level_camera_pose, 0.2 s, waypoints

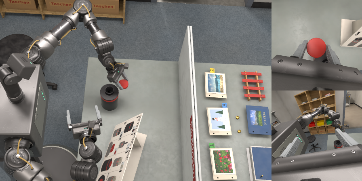R -163 1402 705, -24 17 96, 97 4 23, 110. L 12 1777 1074, 46 86 -20, -42 1 -91, 57. Base. Camera 1965, 4 86 50, 100 -5 0
R459851426476517596597504523110 L503944519546586480458501409057 B500500500

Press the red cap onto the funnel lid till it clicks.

R459850426 L491938514542587473445500417047
